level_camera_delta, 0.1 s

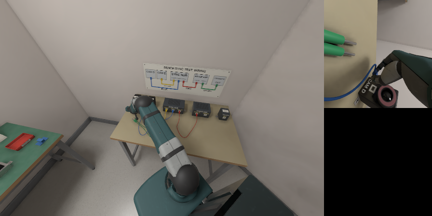R -288 765 771, 20 63 75, -98 11 17, 3, tips 15 35 124, 16 62 125, 7 44 66. Base. Head -32 44. Camera 810, 0 70 71, 100 0 0

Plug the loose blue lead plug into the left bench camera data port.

R503500502501501500497t501504499i500496499m500500500 B500500500
